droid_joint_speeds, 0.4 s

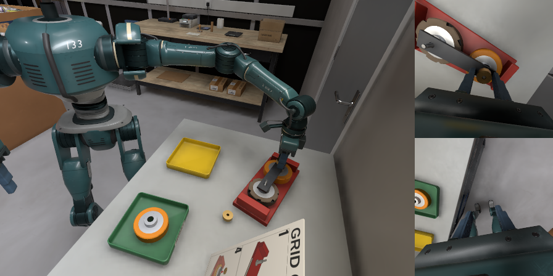R joints 115 26 -112 98 -69 77 -114, 453 -88 206, 0 -1 -100, 0 -100 1, 51. L joints 93 76 -109 55 -81 78 -147, 404 659 91, -1 1 -100, -82 57 1, 38. Torso joints 434. Base. Camera 837 263 583, -76 22 -61, 25 97 4

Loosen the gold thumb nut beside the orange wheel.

[0.00, 0.00, 0.00, 0.00, 0.00, 0.00, 0.00, 0.54, 0.00, 0.00, 0.00, 0.00, 0.00, 0.00, -0.06, 1.00, 0.000, 0.000, 0.000, 0.000]
